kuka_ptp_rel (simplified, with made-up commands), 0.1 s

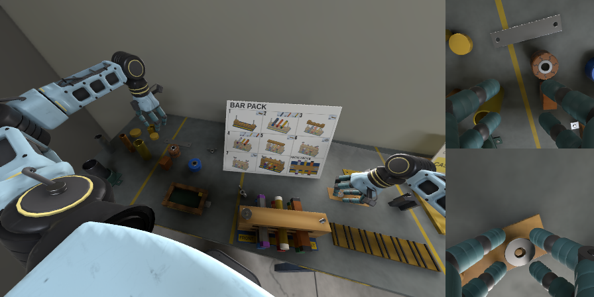R joints 71 44 -84 70 91 -73 -63, 557 -250 23, 0 21 -98, 6 98 21, 21, tips 19 -21 130, 19 17 130, -19 17 130, -19 -21 130. L joints 67 91 -62 97 91 -94 96, 401 511 181, 0 0 -100, 1 -100 0, 38, tips 19 27 131, 19 -26 131, -19 -27 131, -19 27 132. Torso joints 733. Base. Head 29 50. Camera 121 38 580, 56 31 -76, 48 -88 0

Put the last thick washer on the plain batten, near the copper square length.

R: PTP_REL {A1 0.50, A2 -0.96, A3 -0.94, A4 0.25, A5 -2.11, A6 -0.79, A7 2.04}
R: GRIP(11.2)
R: SET_thumb({thumb_x 0.0, thumb_y 1.3, thumb_z -0.3})
L: GRIP(38.2)
